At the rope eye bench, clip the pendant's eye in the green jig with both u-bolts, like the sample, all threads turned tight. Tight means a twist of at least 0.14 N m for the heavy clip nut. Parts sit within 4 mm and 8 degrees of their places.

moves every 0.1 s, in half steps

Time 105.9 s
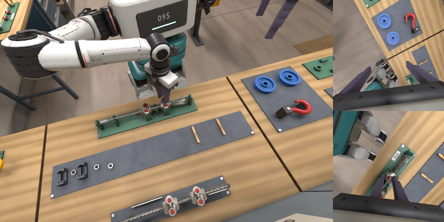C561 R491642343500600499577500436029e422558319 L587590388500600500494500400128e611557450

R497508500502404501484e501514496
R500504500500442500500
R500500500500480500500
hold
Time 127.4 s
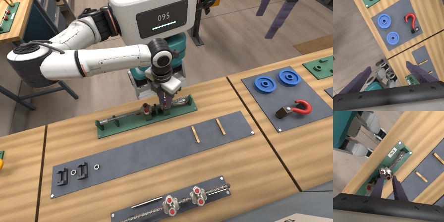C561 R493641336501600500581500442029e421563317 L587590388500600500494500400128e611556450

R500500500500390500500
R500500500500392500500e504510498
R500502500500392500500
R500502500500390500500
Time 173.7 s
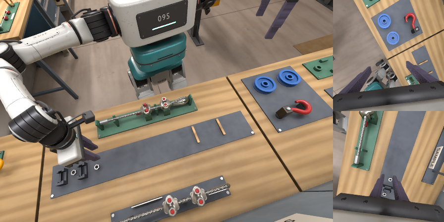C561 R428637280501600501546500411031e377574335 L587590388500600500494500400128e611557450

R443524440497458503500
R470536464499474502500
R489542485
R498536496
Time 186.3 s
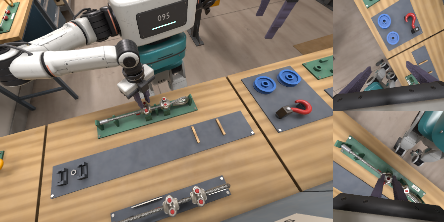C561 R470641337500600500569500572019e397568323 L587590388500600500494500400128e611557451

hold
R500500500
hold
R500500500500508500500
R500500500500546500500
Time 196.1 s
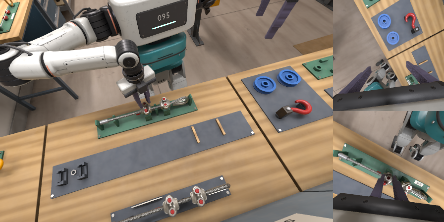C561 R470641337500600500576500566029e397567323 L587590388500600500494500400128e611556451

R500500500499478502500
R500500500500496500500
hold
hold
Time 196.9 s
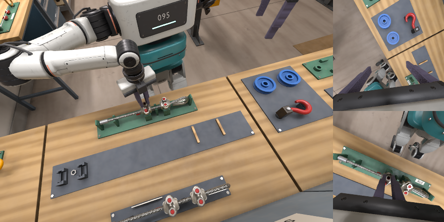C561 R470641337500600500590500545019e397567323 L587590388500600500494500400128e611556451

R500500500500608500500
R500500500500610500500
R500500500500610500500e500490503
R500500500500608500500
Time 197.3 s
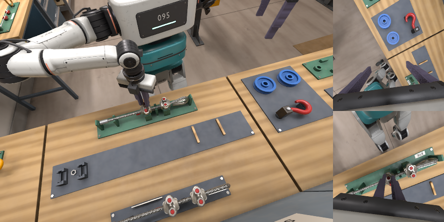C561 R470641337499600500593501463019e397565323 L587590388500600500494500400128e611556451

R500500500500608500500
R500498500498610499500e500486506
R500498500498610499500
R500498500500608500500
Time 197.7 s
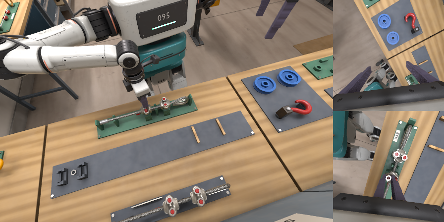C561 R470641337500600500545500410019e397563324 L587590388500600500494500400128e611556451

R500498500500610500500e502488504
R500498500500610500500
R500498500500608500500
R500498500500608500500e502484504
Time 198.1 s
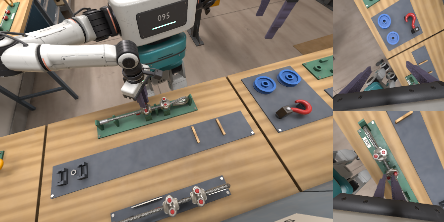C561 R470641337500600501454501411019e397561325 L587590388500600500494500400128e611556451

R500498500500610500500
R500498500499610502500
R500498500499608502500e506484505
R500498500500608500500
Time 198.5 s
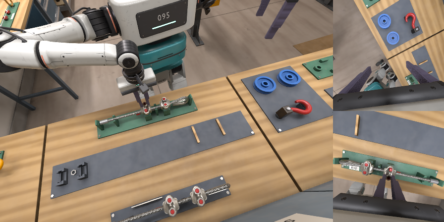C561 R470641337500600500406500465019e398557326 L587590388500600500494500400128e611556451

R500498500500602500510
R500498500500564500500
hold
hold
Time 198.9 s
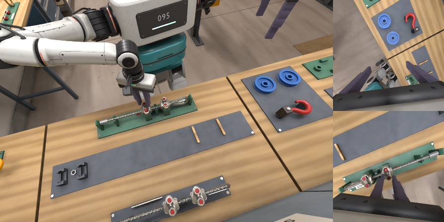C561 R470641337501600500403500523029e398556326 L587590388500600500494500400128e611556450

R500500500500500500500
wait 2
R500500500500454500500e503498500
R500498500500406500500
R500498500500392500500
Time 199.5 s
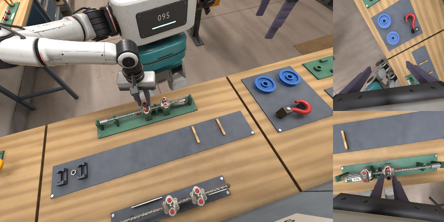C561 R470641337500600500401500489029e398557326 L587590388500600500494500400128e611556451

R500500500500392500500
R500502500500390500500e500508497
R500500500500390500500
R500500500500392500500
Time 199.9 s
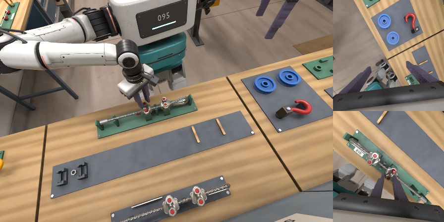C561 R470641337500600500434500425029e397559325 L587590388500600500494500400128e611556451

R500500500500392500500
R500500500500390500500e497506497
R500500500500390500500
R500500500500392500500
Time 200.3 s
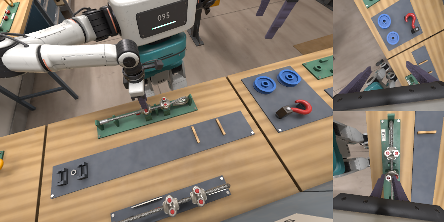C561 R470641337500600500511500401029e397562324 L587590388500600500494500400128e611556451

R500500500500392500500e497510497
R500500500500390500500
R500500500500390500500
R500500500500392500500e501506498
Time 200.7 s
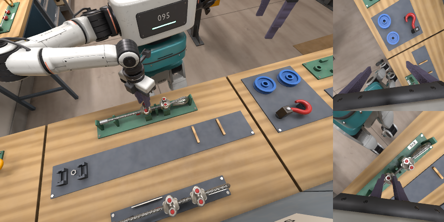C561 R470641337500600500587500451029e397565323 L587590388500600500494500400128e611556451

R500500500500392500500
R499506502500390500500
R500510500502390501500e501512496
R500506500500392500500e504506498
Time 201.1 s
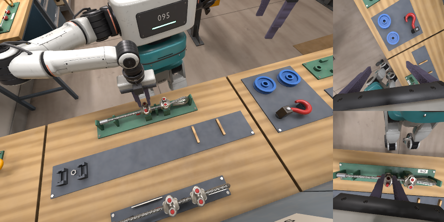C561 R470642337500600500595500532029e397567323 L587590388500600500494500400128e611556451

R500502500500400500484
R500500500500438500500
R500500500500478500500
hold
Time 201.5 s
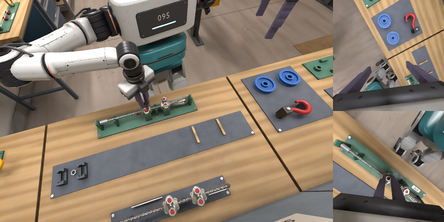C561 R470642337500600500569500573019e397568323 L587590388500600500494500400128e611556451

R500500500500508500500
R500500500500548500500
R500500500500588500500e500488503
R500500500500606500500
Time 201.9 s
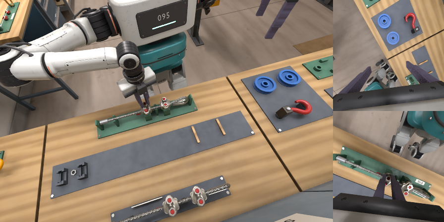C561 R470642337500600500590500545019e397567323 L587590388500600500494500400128e611556451

R500500500500608500500
R500500500500608500500
R500498500500610500500e502484504
R500498500500610500500
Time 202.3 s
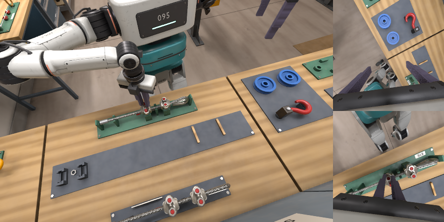C561 R470642337500600500596500474019e397565323 L587590388500600500494500400128e611556451

R500498500500610500500
R500498500500610500500
R500498500500608500500e503490503
R500498500500608500500
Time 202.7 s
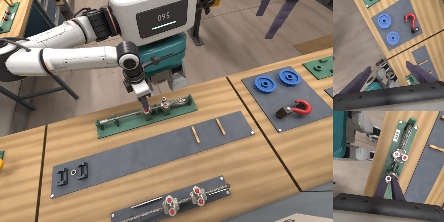C561 R470642337500600500544500410019e397564324 L587590388500600500494500400128e611556451

R500498500500610500500e502486504
R500498500500610500500
R500498500500608500500
R500498500500608500500e502486504
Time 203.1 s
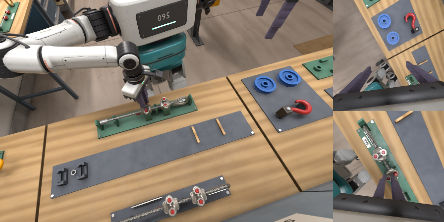C561 R470642337500600500454500411019e397562324 L587590388500600500494500400128e611556451

R500498500500610500500
R500498500500610500500
R500498500500608500500e503484505
R500498500500608500500
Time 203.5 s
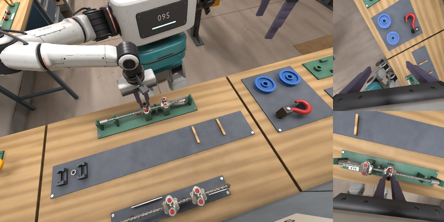C561 R470642337500600500406500465019e398559325 L587590388500600500494500400128e611556451

R502498501500602500510
R502498501500564500500
hold
hold
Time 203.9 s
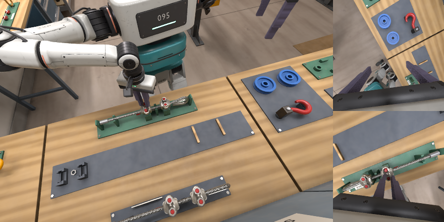C561 R470642337500600500403500524020e398557326 L587590388500600500494500400128e611556451

hold
hold
R498500499500492500500
R498496499500454500500
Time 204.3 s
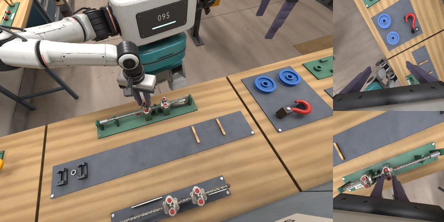C561 R470642337500600500402500521029e398557326 L587590388500600500494500400128e611556451

R500492500500412500500e497502500
R500494500500394500500e497500500
R500496500498392499500
R500500500500392500500
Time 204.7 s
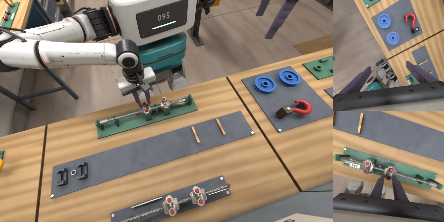C561 R470641337501600500414501449029e397559325 L588590388500600500494500400128e611556451

R500500500500390500500
R500500500500390500500e500510497
R499500502500392500500
R500500500500392500500
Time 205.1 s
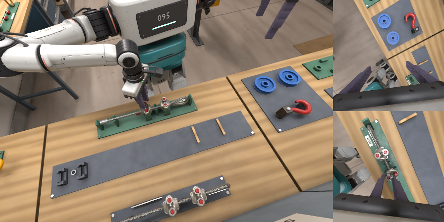C561 R470641337500600500480500402029e397562324 L587590388500600500494500400128e611556451

R500500500500392500500e500508497
R500500500500392500500
R500500500500390500500
R500500500500390500500e500508497
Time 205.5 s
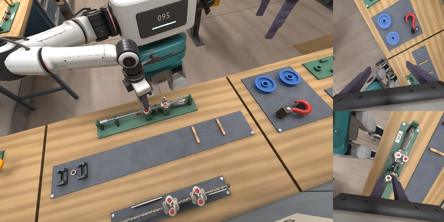C561 R470641337500600500559500420029e397564324 L587590388500600500494500400128e611556451

R500500500500392500500
R500500500500392500500
R500502500500390500500e498506499
R500506500500390500500
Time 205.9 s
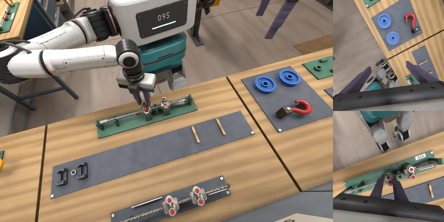C561 R470641337500600500600500490029e397566323 L587590388500600500494500400128e611556451

R500510500500392500500
R500508500500392500500
R500504500500398500484e504506498
R500500500500436500500
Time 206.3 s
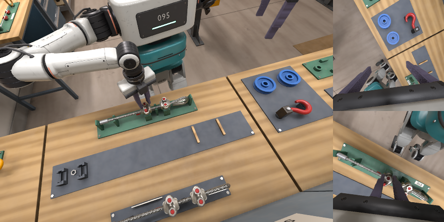C561 R470642337500600500575500566029e397569322 L587590388500600500494500400128e611556451

hold
hold
hold
hold
R500500500499546502500
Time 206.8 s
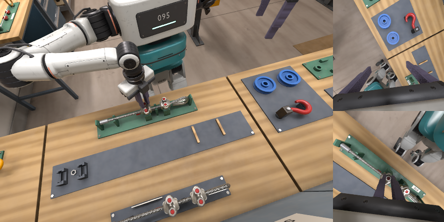C561 R470642337500600500569500572019e397569323 L587590388500600500494500400128e611556451

R500500500499592502500
R500500500500608500500e500488503
R500500500500610500500
R500500500500610500500
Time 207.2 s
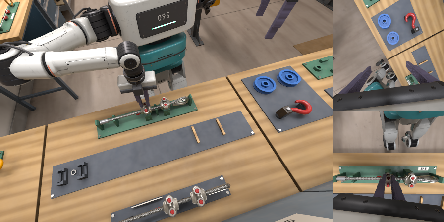C561 R470642337500600500599500515019e397567323 L587590388500600500494500400128e611556451

R500500500500608500500e497488503
R500500500500608500500
R500500500500610500500
R500500500500610500500
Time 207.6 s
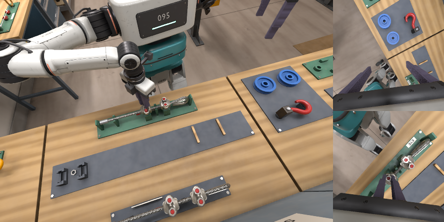C561 R470642337499600500570500429019e398565323 L587590388500600500494500400128e611556451

R500500500501608498500e498486506
R500500500500608500500
R500498500500610500500
R500498500498610499500
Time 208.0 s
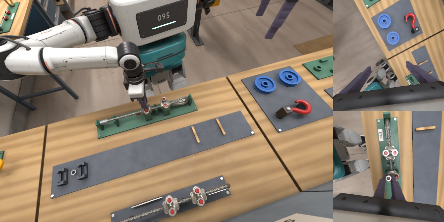C561 R470642337500600500504501400019e397563324 L587590388500600500494500400128e611556451

R500498500498608499500
R502498501500608500500e502486504
R500498500500610500500
R500498500500610500500
